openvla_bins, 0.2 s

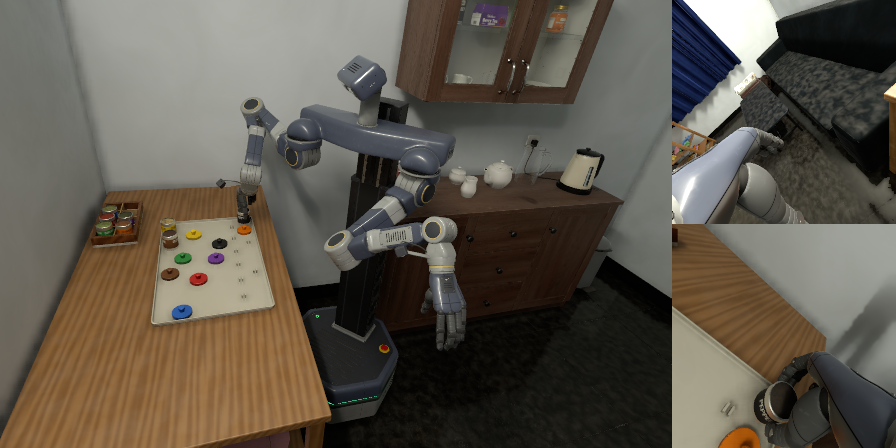R -367 -49 1526, -8 86 51, -36 -50 79, 52, tips 15 13 125, 24 79 125, 6 80 126, -9 40 66, -21 39 60. L 238 252 943, -9 86 51, -17 -52 84, 96, tips 15 12 123, 21 -106 124, 4 -106 125, -13 -107 122, -28 -104 102. Base. Camera 817, 9 -86 -50

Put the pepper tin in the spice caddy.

128 128 128 128 128 128 80 128 129 128 128 128 128 128 125 127 128 128 128 128 128 128 128 128 128 128 128 128 255 128 128 128 128 128 128 128 128 128 128 128 128 128 128 128 128 128 128
